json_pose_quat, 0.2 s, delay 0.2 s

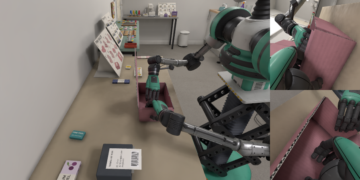R 441 -39 18, 10 2 -99, -3 100 2, 40, tips 15 19 124, 21 75 125, 4 75 125, -13 75 122, -27 77 109. L 463 126 45, 50 -42 -76, 20 91 -36, 10, tips 18 -38 123, 20 -64 124, 4 -62 125, -13 -63 122, -28 -66 109. Base. Camera 529 701 560, 2 -84 -55, -100 -2 0
{"right": {"position": [0.441, -0.039, 0.018], "rotation": [0.050, -0.012, 0.999, 0.009], "gripper": 0.040, "thumb": [0.015, 0.019, 0.124], "index": [0.021, 0.075, 0.125], "middle": [0.004, 0.075, 0.125], "ring": [-0.013, 0.075, 0.122], "little": [-0.027, 0.077, 0.109]}, "left": {"position": [0.463, 0.126, 0.045], "rotation": [0.280, 0.046, 0.936, -0.208], "gripper": 0.010, "thumb": [0.018, -0.038, 0.123], "index": [0.020, -0.064, 0.124], "middle": [0.004, -0.062, 0.125], "ring": [-0.013, -0.063, 0.122], "little": [-0.028, -0.066, 0.109]}, "base": [0.000, 0.000, 0.000]}

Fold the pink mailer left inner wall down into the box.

{"right": {"position": [0.441, -0.040, 0.003], "rotation": [0.043, -0.012, 0.999, 0.013], "gripper": 0.039, "thumb": [0.019, 0.020, 0.126], "index": [0.021, 0.073, 0.126]}, "left": {"position": [0.462, 0.123, 0.034], "rotation": [0.295, 0.057, 0.929, -0.216], "gripper": 0.000, "thumb": [0.016, -0.046, 0.121], "index": [0.020, -0.059, 0.123], "middle": [0.004, -0.059, 0.124], "ring": [-0.013, -0.061, 0.121], "little": [-0.028, -0.065, 0.109]}}
